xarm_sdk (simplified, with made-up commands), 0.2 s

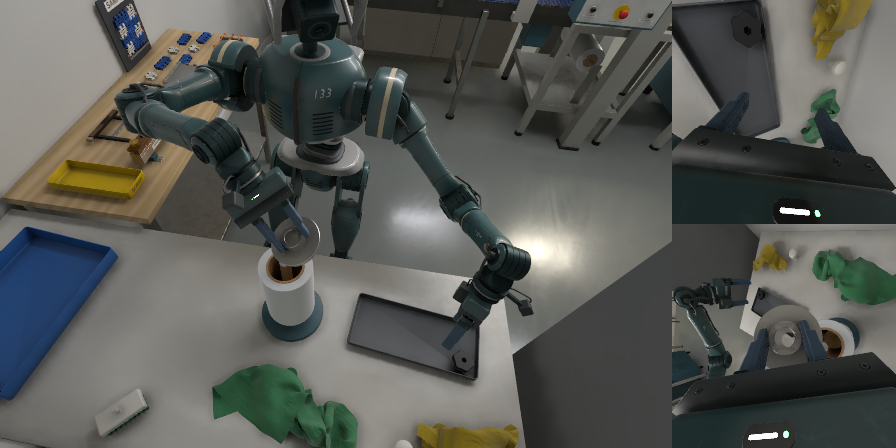R 517 122 406, 19 62 -76, 60 -69 -41, 42. L 503 485 179, 39 -21 -90, 85 -30 44, 92. Base. Camera 855 284 938, -59 -14 -80, -27 96 3
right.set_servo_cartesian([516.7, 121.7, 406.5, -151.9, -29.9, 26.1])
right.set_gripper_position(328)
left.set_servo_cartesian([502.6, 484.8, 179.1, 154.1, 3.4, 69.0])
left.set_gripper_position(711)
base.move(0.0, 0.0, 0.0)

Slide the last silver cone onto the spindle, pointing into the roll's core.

right.set_servo_cartesian([510.7, 113.2, 404.6, -160.6, -33.4, 33.3])
right.set_gripper_position(251)
left.set_servo_cartesian([503.1, 508.4, 147.7, 162.7, 1.8, 67.8])
